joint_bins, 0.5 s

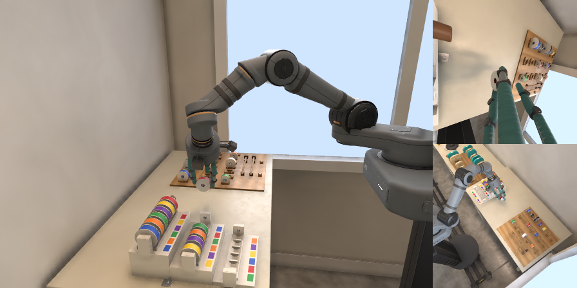R joints 24 -48 51 76 -56 75 -37, 655 -34 123, 12 -50 -86, 82 -43 37, 56. Torso joints 746. Base. Camera 435 857 556, 18 -93 -32, -98 -18 -3

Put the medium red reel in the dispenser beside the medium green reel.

81 136 135 107 129 165 135 100 128 128 128 128
